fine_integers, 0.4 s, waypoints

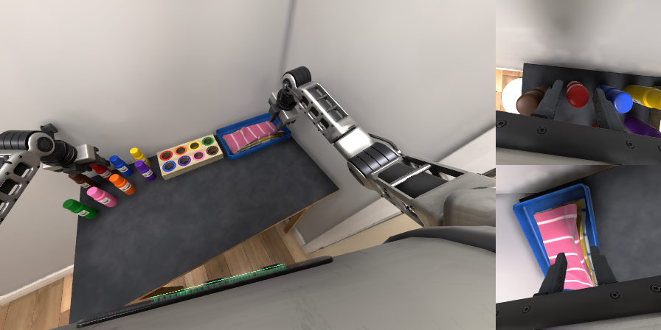R 580 -223 875, 28 7 -96, -93 -24 -29, 36. L 537 427 844, 38 6 -92, 14 -99 0, 46. Base. Head -12 55. Camera 111 -15 1313, 56 -12 -82, -21 -98 0
58032,-22314,87468,-22917,17768,-2705,3633,53688,42734,84377,-30431,-2174,-6091,4645,0,0,0,-2079,9600

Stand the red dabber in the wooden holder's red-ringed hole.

58026,-22316,87469,-22917,17768,-2704,3633,53650,42722,84356,-30426,-2175,-6089,4249,4,1,-2,-2094,9596
